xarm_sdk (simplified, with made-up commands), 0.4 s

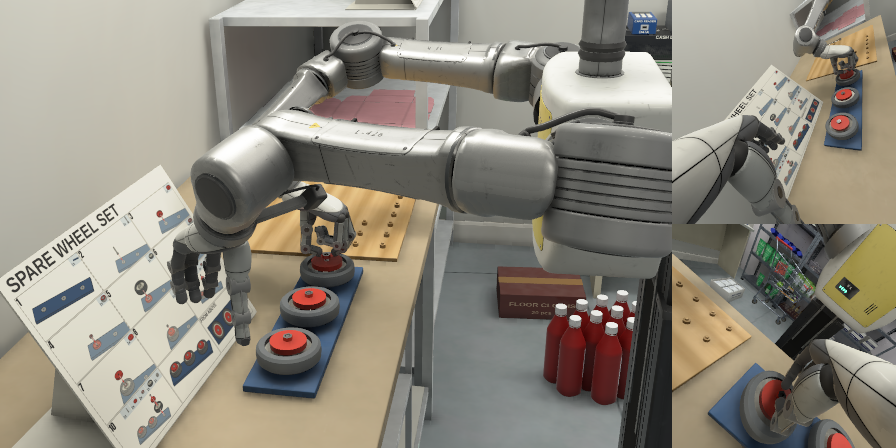R 489 -39 68, 0 2 -100, -99 -12 0, 5, tips 17 35 122, 19 66 124, 7 47 76, -11 43 68. L 501 444 231, 0 0 -100, -71 70 0, 104, tips 9 10 133, 25 -112 135, 6 -113 135, -11 -113 131. Base. Camera 186 1227 708, 20 -89 -41, -98 -20 -4
right.set_servo_cartesian([488.9, -38.8, 68.3, 179.9, 1.0, -83.3])
right.set_gripper_position(43)
right.move_thumb(17.1, 35.3, 122.4)
right.move_index(18.6, 66.0, 123.8)
right.move_middle(7.2, 47.5, 75.5)
right.move_ring(-10.7, 43.4, 68.2)
left.set_servo_cartesian([501.0, 443.8, 230.7, -179.8, 0.0, -134.6])
left.set_gripper_position(850)
left.move_thumb(8.8, 10.0, 133.1)
left.move_index(24.9, -112.5, 134.8)
left.move_middle(6.5, -112.6, 135.3)
left.move_ring(-11.3, -113.2, 131.3)
base.move(0.0, 0.0, 0.0)

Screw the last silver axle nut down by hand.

right.set_servo_cartesian([488.8, -39.1, 68.6, 180.2, -0.1, -30.8])
right.set_gripper_position(41)
right.move_thumb(17.1, 35.9, 122.3)
right.move_index(18.4, 65.4, 123.8)
right.move_middle(6.5, 46.9, 80.2)
right.move_ring(-10.8, 43.4, 70.7)
left.set_servo_cartesian([500.8, 443.7, 230.8, -179.7, -0.1, -134.7])
base.move(0.0, -0.2, 0.0)
